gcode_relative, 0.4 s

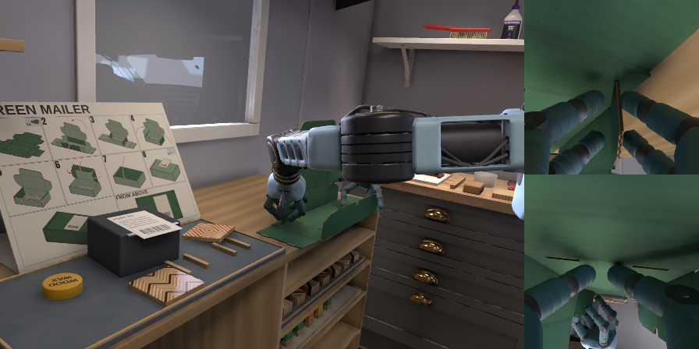R 509 -110 915, 10 80 -59, -99 3 -12, 8, tips 19 -19 131, 19 5 130, -19 89 117, -19 -96 111. L 568 134 924, 27 -55 -79, 90 43 1, 10, tips 18 13 131, 19 -13 131, -19 -13 131, -19 16 132. Base. Camera 74 956 1226, 56 -80 -22, -81 -59 8

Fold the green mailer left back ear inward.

T1 G91 G1 X0.0 Y0.0 Z0.0 A0.0 B0.0 C0.0 S10.0
T2 G91 G1 X-14.8 Y-8.8 Z0.1 A0.1 B0.3 C26.1 S10.0
T2 M100 (thumb) 1.0 -0.7 0.2
